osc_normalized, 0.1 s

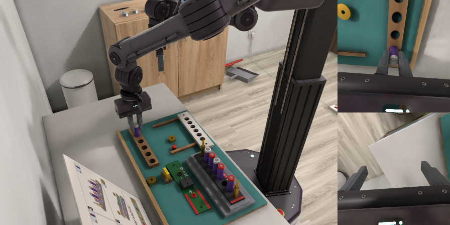R 423 -134 160, 0 0 -100, 0 100 0, 110. L 535 147 64, 0 0 -100, 95 33 0, 17. Base. Camera 487 922 717, -7 -79 -61, -99 11 -3

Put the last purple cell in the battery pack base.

[0.000, 0.000, 0.000, 0.000, 0.000, 0.000, -1.00, 0.001, 0.001, 0.041, 0.000, 0.000, 0.000, 1.00, 0.000, 0.000, 0.000]
